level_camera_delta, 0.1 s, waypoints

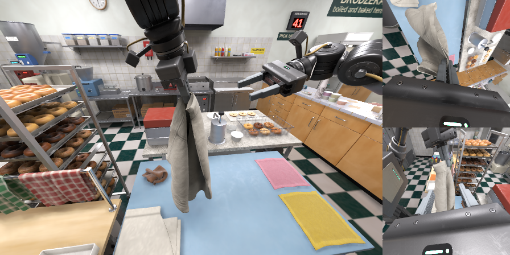R 161 99 368, -94 32 -11, -20 -24 95, 59. L -9 115 349, 26 90 34, 16 -39 91, 3. Base. Head -12 32. Camera 1662, 0 52 85, 100 0 0

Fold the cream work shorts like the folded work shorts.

R494492500501500500500 L501500500497491496497 B500500500 E504502
